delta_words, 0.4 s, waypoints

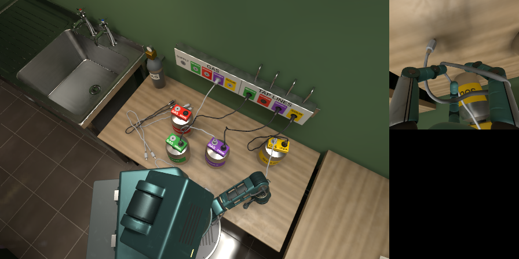R 293 1189 201, 16 93 34, -22 -30 93, 40, tips 0 -25 148, 27 16 151, -24 14 149. Base. Camera 1293, -2 91 41, 100 2 0

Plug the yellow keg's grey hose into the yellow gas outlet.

R down 2 away 4 tipnear 8 ccw 8 tipleft 2 close 40t500522491i464479477m534481479 B500500500
